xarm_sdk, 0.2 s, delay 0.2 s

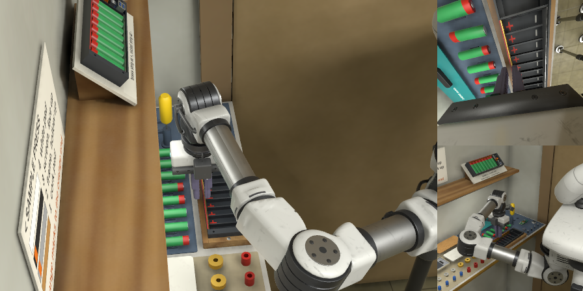R 637 -249 40, 0 0 -100, -98 21 0, 10. Camera 899 635 1021, -23 -69 -68, -95 32 0
arm.set_servo_cartesian([636.7, -249.4, 40.5, -179.9, 0.3, -102.0])
arm.set_gripper_position(77)

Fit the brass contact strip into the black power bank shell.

arm.set_servo_cartesian([636.6, -249.5, 27.7, -180.0, 0.3, -102.0])
